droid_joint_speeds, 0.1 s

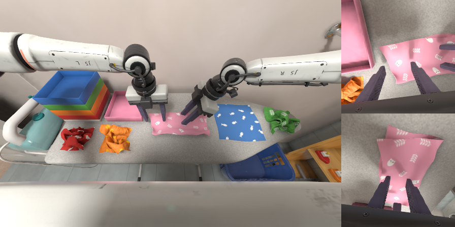R joints 100 41 -113 111 -76 49 -28, 418 -62 919, 0 43 -90, -100 0 0, 40. L joints 98 27 -103 107 -85 75 -102, 409 66 931, 0 -6 -100, 0 -100 6, 65. Torso joints 387. Base. Head 0 55. Camera 142 0 1345, 57 0 -82, 0 -100 0

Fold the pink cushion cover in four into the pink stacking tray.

[-0.08, 0.02, -0.03, 0.08, 0.23, -0.54, -0.18, 0.69, -0.02, -0.05, 0.00, -0.04, 0.00, 0.00, 0.01, 0.50, -0.053, 0.000, 0.000, 0.00, 0.00, 0.00]
